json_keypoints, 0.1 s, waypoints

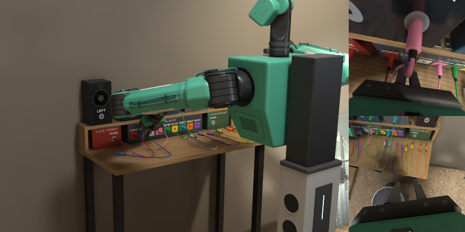R 432 -332 283, 44 16 -88, 34 -94 0, 37. L 753 138 49, 63 1 -78, 0 -100 0, 12. Base. Camera -1108 1250 632, 80 -55 -22, -56 -83 1
{"right": {"points": [379.6, -350.8, 388.7, 422.8, -305.3, 282.6, 441.9, -358.6, 282.6]}, "left": {"points": [677.2, 137.8, 142.2, 753.0, 122.4, 49.0, 752.9, 154.4, 49.2]}, "base": [0.0, 0.0, 0.000]}

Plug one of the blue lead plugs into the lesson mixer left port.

{"right": {"points": [380.5, -350.5, 388.5, 423.8, -305.0, 282.4, 442.8, -358.3, 282.4]}, "left": {"points": [694.4, 137.2, 144.1, 770.2, 128.8, 50.9, 770.1, 148.8, 51.2]}, "base": [0.3, -0.2, 0.000]}
